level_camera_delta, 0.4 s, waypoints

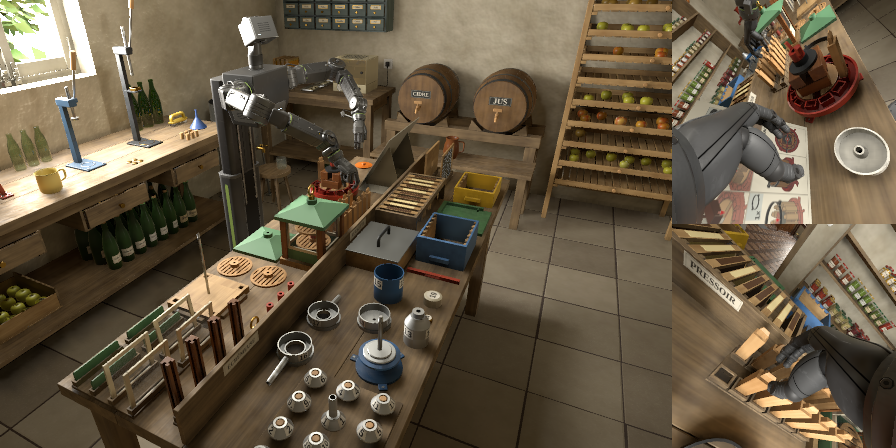R 43 745 1711, 0 100 0, 89 0 -45, 27, tips 12 19 104, 19 59 106, 5 60 105, -8 34 55, -18 32 50. L 91 728 2155, 0 100 0, -3 0 100, 47, tips 12 -9 105, 20 -68 105, 5 -69 106, -8 -34 56, -18 -33 50. Base. Camera 907, -1 47 88, 100 2 0

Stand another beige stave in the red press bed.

R499513500500500500499t500500500i500500500m500500500r500500499l500500500 L500500500500500500501t500500500i500500500r500500500l500500500 B500500500
